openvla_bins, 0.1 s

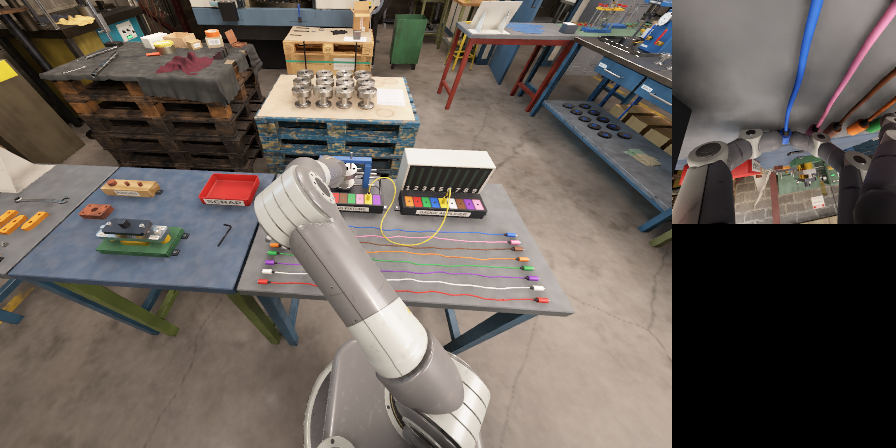R -198 -10 871, -65 56 52, -5 65 -76, 8, tips 0 -14 157, 30 122 159, 0 17 160, -30 122 159. Base. Camera 677, 0 -63 -77

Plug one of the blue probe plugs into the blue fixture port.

128 128 128 128 128 128 0 128 127 129 128 126 129 128 130 131 128 126 129 128 128 128
